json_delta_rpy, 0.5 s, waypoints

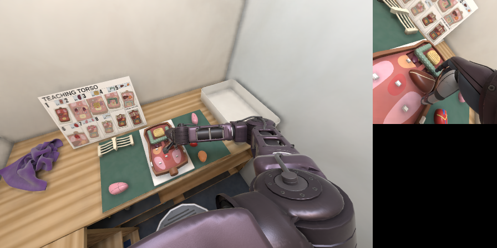R 455 -98 91, 0 -3 -100, 98 20 -1, 48, tips 12 -2 105, 12 81 106, 5 37 62, -8 34 56, -18 33 50. Base. Camera 120 -32 677, 56 -24 -79, -40 -91 0

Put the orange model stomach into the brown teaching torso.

{"arm": {"position": {"x": -101.7, "y": -116.9, "z": -4.8}, "rotation": {"roll": 1.2, "pitch": -0.2, "yaw": -27.5}, "grip": 0.62, "thumb": {"thumb_x": -0.1, "thumb_y": -1.3, "thumb_z": -0.1}, "index": {"index_x": 0.1, "index_y": 1.0, "index_z": -0.1}, "middle": {"middle_x": 0.0, "middle_y": 0.0, "middle_z": 0.1}, "ring": {"ring_x": 0.0, "ring_y": 0.0, "ring_z": 0.1}, "little": {"little_x": 0.2, "little_y": 0.2, "little_z": 0.1}}}
